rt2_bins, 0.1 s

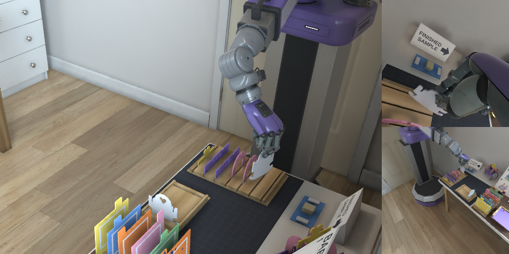R 546 194 841, -1 0 -100, 18 98 0, 0, tips 15 40 123, 24 55 121, 7 54 123, -8 30 69, -17 31 62. Camera 1427 553 1494, -70 -47 -54, -58 81 5

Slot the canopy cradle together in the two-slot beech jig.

0 140 117 128 128 128 101 255 128 128 128 128 128 128 128 128 128 128 128 129 128 129 129
